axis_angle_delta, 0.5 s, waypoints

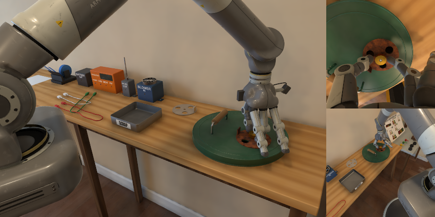R 703 -4 934, -1 0 -100, -36 -93 0, 37, tips 0 -32 176, 30 125 157, 0 29 178, -30 125 157. Camera 146 -482 1379, 39 81 -44, 88 -47 -8

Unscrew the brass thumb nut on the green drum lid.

position: 0.0 0.0 0.0; rotation: 0.00 0.00 -1.00 67.2; gripper: 3.7; thumb: 0.0 0.0 0.0; index: 0.0 -0.1 0.0; middle: 0.0 0.0 0.0; ring: 0.0 -0.1 0.1
